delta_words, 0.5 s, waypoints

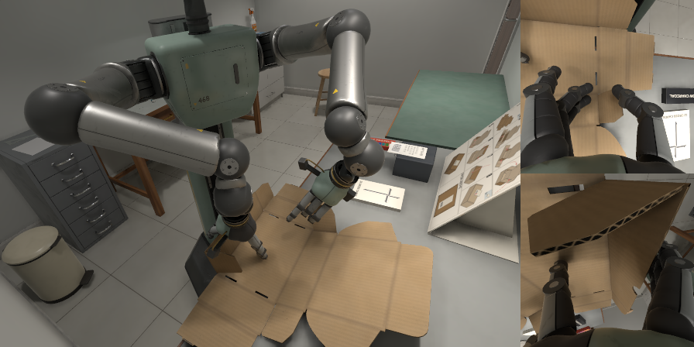R -103 559 493, -9 93 35, -86 -25 45, 126, tips 0 -72 147, 23 74 146, 0 74 147, -23 74 147. L 92 508 566, -37 84 40, 55 -15 82, 28, tips 0 16 145, 23 -73 147, 0 -29 147, -23 -33 146. Base. Camera 1388, -5 58 81, 100 9 0

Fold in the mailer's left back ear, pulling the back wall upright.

R right 0 tipaway 0t500497498i500499500m500500501r500500500 L right 8 down 1 away 1 open 15t500515501i500508500m500500500r500503501 B499500500
